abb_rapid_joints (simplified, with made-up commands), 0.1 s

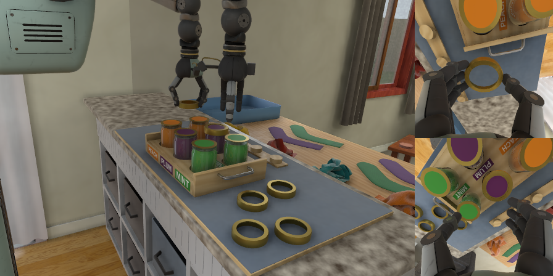R joints 107 19 -113 104 -70 12 122, 499 -67 182, 0 0 -100, 63 78 0, 86, tips 0 -53 145, 23 51 147, 0 51 146, -23 50 147. L joints 104 36 -114 106 -71 6 140, 513 186 152, 1 0 -100, -95 32 -1, 66, tips 0 42 145, 23 -35 146, 0 -41 147, -23 -35 147. Torso joints 839. Camera -21 -736 399, 52 78 -34, 84 -54 4
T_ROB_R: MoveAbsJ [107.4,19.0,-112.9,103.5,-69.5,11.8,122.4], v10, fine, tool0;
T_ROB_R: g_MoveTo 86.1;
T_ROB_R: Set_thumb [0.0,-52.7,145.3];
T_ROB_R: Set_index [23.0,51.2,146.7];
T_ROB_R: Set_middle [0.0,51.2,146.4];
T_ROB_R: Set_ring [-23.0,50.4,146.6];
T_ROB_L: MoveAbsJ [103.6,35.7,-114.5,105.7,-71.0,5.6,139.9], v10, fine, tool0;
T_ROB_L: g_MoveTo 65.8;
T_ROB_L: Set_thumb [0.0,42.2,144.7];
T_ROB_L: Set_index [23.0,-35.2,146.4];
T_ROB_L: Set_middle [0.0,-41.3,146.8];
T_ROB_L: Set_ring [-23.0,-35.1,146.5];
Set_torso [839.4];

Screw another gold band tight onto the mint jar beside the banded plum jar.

T_ROB_R: MoveAbsJ [109.9,22.2,-116.6,105.2,-67.0,12.6,96.6], v200, fine, tool0;
T_ROB_R: g_MoveTo 85.7;
T_ROB_R: Set_thumb [0.0,-52.5,145.4];
T_ROB_R: Set_index [23.0,51.1,146.8];
T_ROB_R: Set_middle [0.0,50.7,146.4];
T_ROB_R: Set_ring [-23.0,50.7,146.4];
T_ROB_L: MoveAbsJ [104.9,29.3,-112.7,106.7,-71.5,7.5,149.4], v400, fine, tool0;
T_ROB_L: g_MoveTo 51.1;
T_ROB_L: Set_thumb [0.0,22.0,141.6];
T_ROB_L: Set_index [23.0,-24.7,144.6];
T_ROB_L: Set_middle [0.0,-27.3,144.9];
T_ROB_L: Set_ring [-23.0,-24.8,144.3];
